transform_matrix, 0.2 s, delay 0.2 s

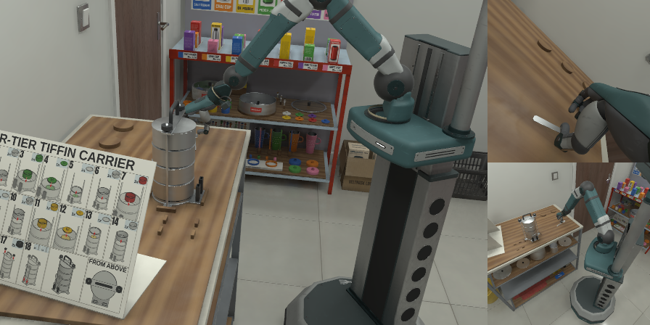R 580 -303 949, 6 -4 -100, 85 -52 7, 14, tips 18 26 106, 17 67 108, 6 43 74. Base. Camera 1083 1155 1620, -38 -81 -45, -91 40 6
matrix: 0.519 0.853 0.057 0.580 0.855 -0.518 -0.041 -0.303 -0.006 0.070 -0.998 0.949; gripper: 0.014; thumb: 0.018 0.026 0.106; index: 0.017 0.067 0.108; middle: 0.006 0.043 0.074
base: 0.000 0.000 0.000

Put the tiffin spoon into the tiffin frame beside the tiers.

matrix: 0.534 0.843 0.058 0.576 0.845 -0.533 -0.034 -0.306 0.002 0.067 -0.998 0.932; thumb: 0.017 0.026 0.106
